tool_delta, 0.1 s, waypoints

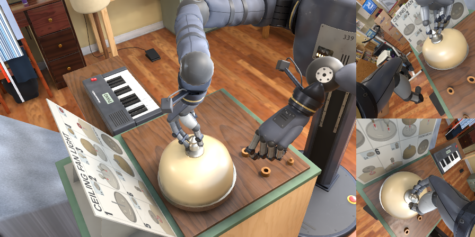R -19 602 567, 33 91 -24, -74 41 54, 26, tips 15 24 125, 24 65 126, 6 65 125, -10 43 56, -22 42 51. L 162 593 503, 0 100 0, 89 0 46, 32, tips 16 -14 108, 16 -79 109, 6 -44 74, -10 -40 66, -21 -39 60. Camera 778, -6 67 74, 100 9 0

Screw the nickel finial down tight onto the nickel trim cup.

R501499501501468427508t500496499i500504500m500503500r500500500l501499501 L499500501499500501501t500500500i500500500m500500500r500500500l501500499
